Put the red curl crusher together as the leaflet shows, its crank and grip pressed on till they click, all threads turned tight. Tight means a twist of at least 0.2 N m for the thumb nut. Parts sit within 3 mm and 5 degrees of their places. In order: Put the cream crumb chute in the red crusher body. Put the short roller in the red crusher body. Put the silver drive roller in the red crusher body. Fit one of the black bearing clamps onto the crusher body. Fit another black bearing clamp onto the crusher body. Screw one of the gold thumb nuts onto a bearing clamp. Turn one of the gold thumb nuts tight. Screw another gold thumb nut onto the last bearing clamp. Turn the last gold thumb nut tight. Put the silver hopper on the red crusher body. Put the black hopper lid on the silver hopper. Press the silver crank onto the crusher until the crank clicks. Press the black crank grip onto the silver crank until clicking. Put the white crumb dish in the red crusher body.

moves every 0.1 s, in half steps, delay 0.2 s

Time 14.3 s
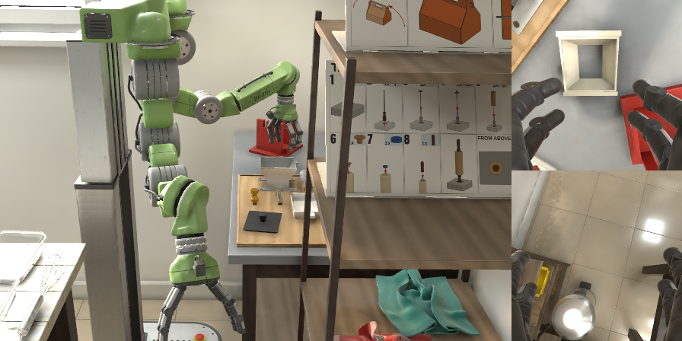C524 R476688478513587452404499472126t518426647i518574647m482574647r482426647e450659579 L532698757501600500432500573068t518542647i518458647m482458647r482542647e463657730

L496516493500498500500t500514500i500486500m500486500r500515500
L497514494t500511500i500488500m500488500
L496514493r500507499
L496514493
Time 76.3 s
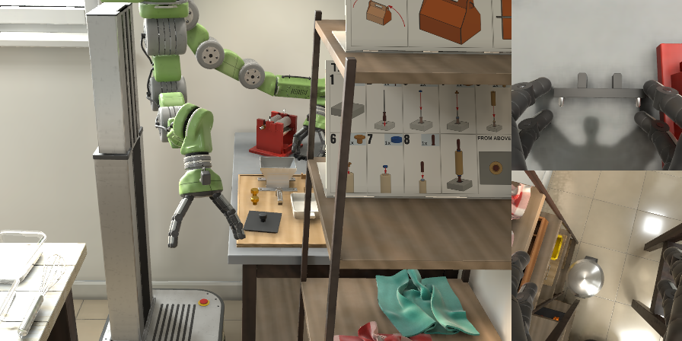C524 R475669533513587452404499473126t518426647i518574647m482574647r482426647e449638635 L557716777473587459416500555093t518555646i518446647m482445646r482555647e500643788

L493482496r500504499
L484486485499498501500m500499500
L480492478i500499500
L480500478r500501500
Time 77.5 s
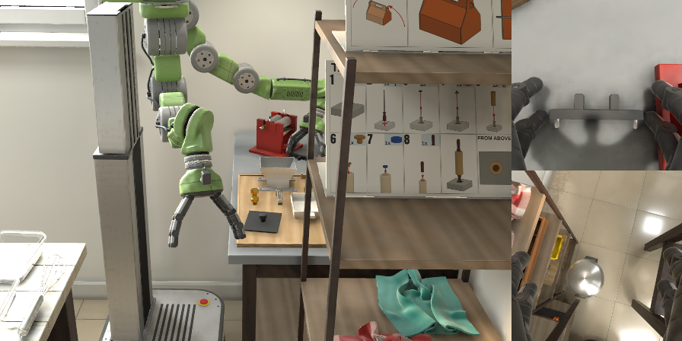C524 R475668533513587452404499473126t518426647i518574647m482574647r482426647e449638635 L553716772473587458416500554106t518561646i518439647m482439646r482560647e495646786

hold
Lr500504499
L494500500
L493500499
Lr500505499
L494500500
hold
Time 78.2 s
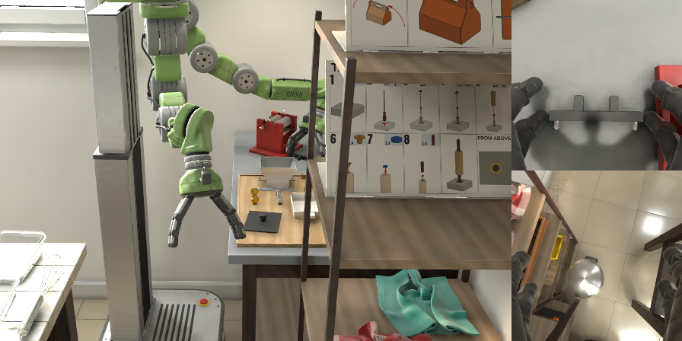C524 R476668533513587452404499473126t518426647i518574647m482574647r482426647e449638635 L553716772473587458416500554106t518561646i518439647m482439646r482559647e495647785

Lr500506499
Lt500496500i500503499m500504500r500499499
Lt500495500i500504500m500506500r500496500
Lt500495500i500505500m500506500r500495500
Li500504500
Lt500498500m500501500r500499500
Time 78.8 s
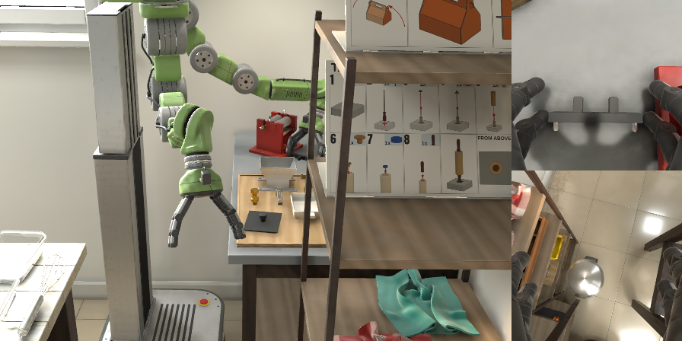C524 R475668533513587452404499473126t518426647i518574647m482574647r482426647e449638635 L552716772473587458416500554099t518557646i518442646m482443646r482558646e494647785

Lt500501501i500503501m500505501r500496501
Lt500495501i500512501m500515501r500486501
L499498501t500487501i500523500m500526500r500474500
Lt500482500i500527498m500532499r500467499
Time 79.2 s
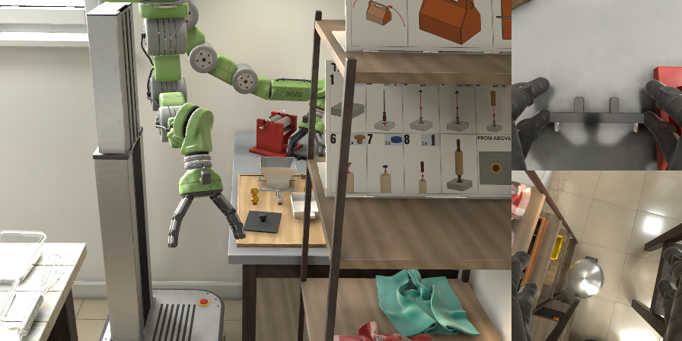C524 R475669533513587452404499473126t518426647i518574647m482574647r482426647e449638635 L552716772473587458416500554090t518555647i518449647m482445646r482557646e494647785

Lt500504499i500489499m500501500r500498500
Lt500511499i500480500r500498500
Lr500497500
Lr500496500
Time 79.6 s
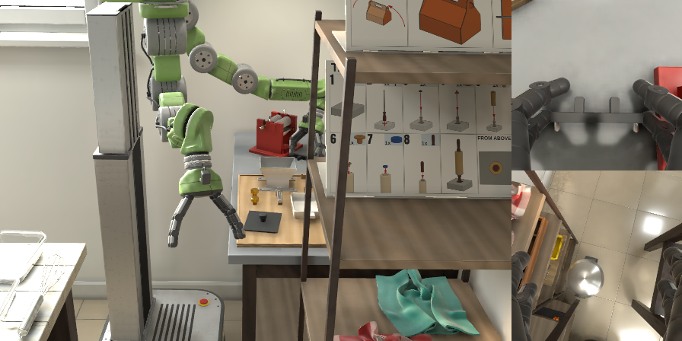C524 R475668533513587452404499473126t518426647i518574647m482574647r482426647e449638635 L552716772473587458416500554080t518550647i518454647m482444646r482557646e494647785

Lm500504501r500495501
hold
Lm500505501r500495501
Lr500494500
L499484501m500506500
L500460500501500499500r500494500
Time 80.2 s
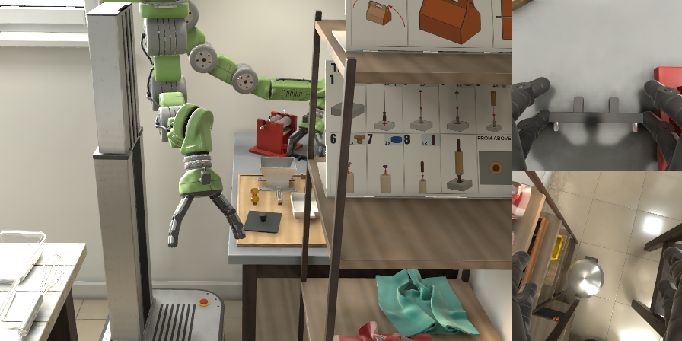C524 R475668533513587452404499473126t518426647i518574647m482574647r482426647e449638635 L552716772473587458416500554091t518554647i518446647m482443647r482556647e494647785

L500440497513498487500m500507500r500494501e466512484
L494434497529494470500m500507500r500493501
L489426497540494458500m500508501
L486418497545496454500r500492501
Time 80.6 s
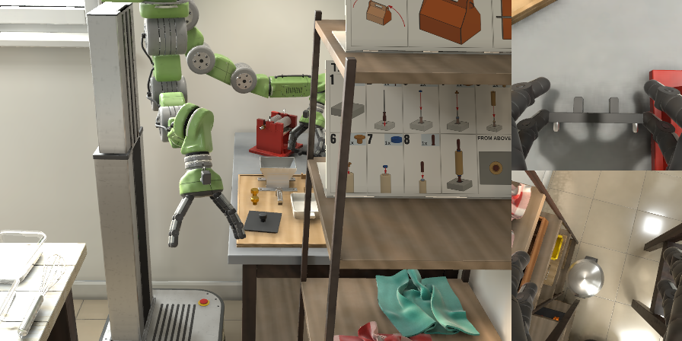C524 R476668533512587452404499473126t518426647i518574647m482574647r482426647e449638635 L553708771479591463415502553091t518554647i518446647m482444646r482556646e487649782

L483410497547498454500m500508501
L479402502549498455500m500509501r500491501
L466402509550500460500
L445410516550502465500r500490501
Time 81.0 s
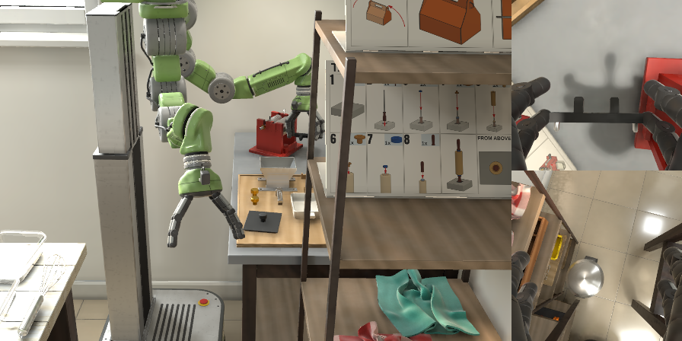C524 R475668533513587452404499473126t518426647i518574647m482574647r482426647e449638635 L551691771513599494416514553091t518554647i518446647m482444646r482556646e469655775

L421432524553500471500m500510501
L401464530556496477500
L394490534559492479500r500490501
L399506536563490481500m500511501r500489501
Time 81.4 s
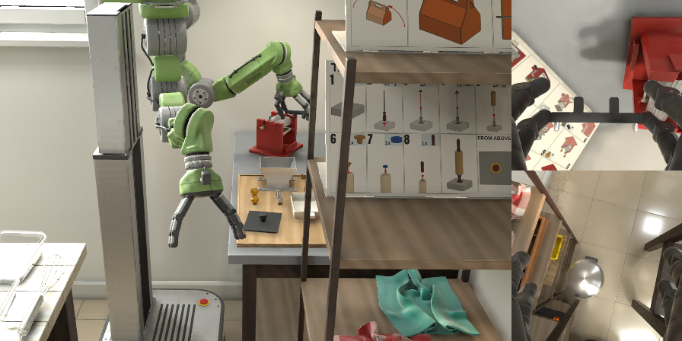C524 R476669533512587452404499473126t518426647i518574647m482574647r482426647e450638635 L540674776536589528420514558091t518554647i518446647m482444646r482556646e450660774

L418520530559488482500
L441530521551488482500m500512501
Re500498500 L463532515539490485500r500488501e469514532
L480526509527494490500
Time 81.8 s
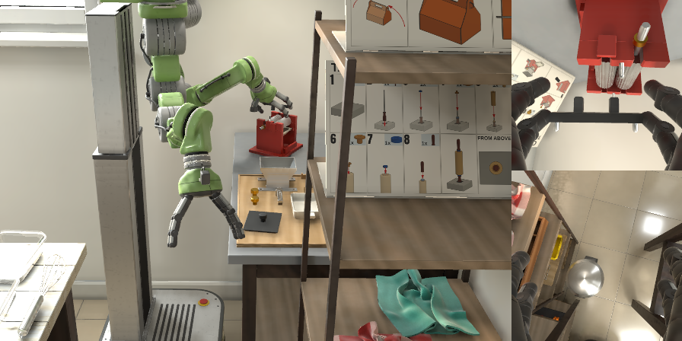C524 R475668533513587452404499473126t518426647i518574647m482574647r482426647e450638635 L521675783544565562417503556091t518554647i518446647m482444646r482556646e432664782

L490514504514496494500m500512501
L496504501506498497500m500513501r500487501
L497502503
hold
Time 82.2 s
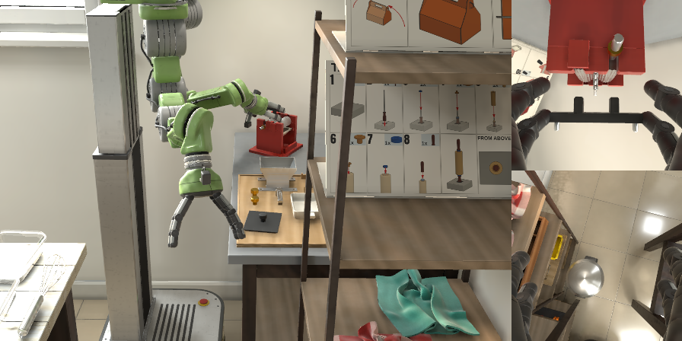C524 R476668533513587452404499473126t518426647i518574647m482574647r482426647e450638635 L518679784545550574415500553091t518554647i518446647m482444646r482556646e430665784

Lm500514501r500486500
hold
L499502501
L500510503499502501500m500515501r500486501
L501520501
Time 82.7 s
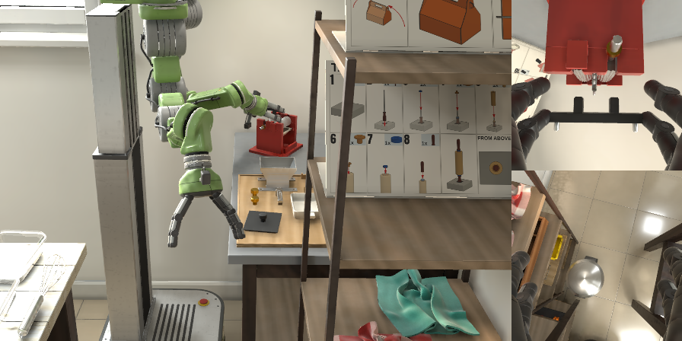C524 R475668533513587452404499473126t518426647i518574647m482574647r482426647e450638635 L518679784545550574415499553091t518554647i518446647m482444646r482555646e430665784

L501524501499502501500r500485501
L501520501499502501500m500516501
hold
Lr500484501
